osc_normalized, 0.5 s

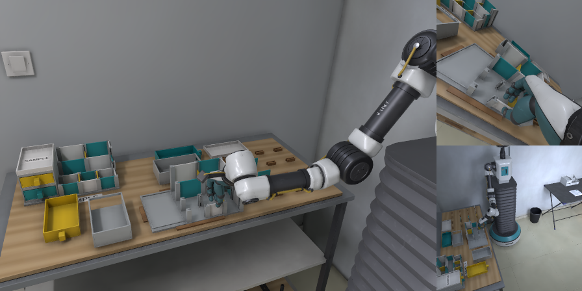R 492 -380 79, 1 -7 -100, 5 -100 7, 17, tips 15 31 124, 24 63 126, 7 63 126, -10 40 63, -21 39 59. Base. Camera 797 409 692, -32 -84 -44, -94 35 3

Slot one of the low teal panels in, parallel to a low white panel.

[-0.344, -0.093, 0.260, 0.033, 0.003, 0.001, 0.65, 0.000, 0.000, 0.000, 0.000, 0.000, 0.000, 0.000, 0.000, 0.000, 0.001, -0.001, 0.015, 0.000, 0.000, 0.000, 0.000, 0.000, 0.000]
